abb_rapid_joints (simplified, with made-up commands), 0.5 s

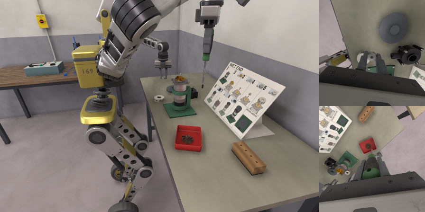R joints 155 53 -125 92 -54 109 63, 374 -314 449, -1 0 -100, -49 -87 1, 32. L joints 100 72 -109 127 86 -80 128, 342 281 140, 1 0 -100, 96 -28 1, 23. Torso joints 370. Base. Camera 118 -868 565, 14 86 -49, 98 -17 -2
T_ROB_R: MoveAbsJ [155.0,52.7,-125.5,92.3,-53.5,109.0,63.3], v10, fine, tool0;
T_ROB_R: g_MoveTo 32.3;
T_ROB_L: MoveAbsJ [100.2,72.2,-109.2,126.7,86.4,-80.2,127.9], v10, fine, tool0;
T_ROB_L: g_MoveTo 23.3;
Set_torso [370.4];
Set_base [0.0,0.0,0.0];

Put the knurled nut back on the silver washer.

T_ROB_R: MoveAbsJ [155.1,52.6,-125.5,92.2,-53.5,109.1,63.3], v10, fine, tool0;
T_ROB_R: g_MoveTo 22.7;
T_ROB_L: MoveAbsJ [112.9,60.0,-98.8,122.8,105.6,-92.9,136.4], v300, fine, tool0;
T_ROB_L: g_MoveTo 0.0;
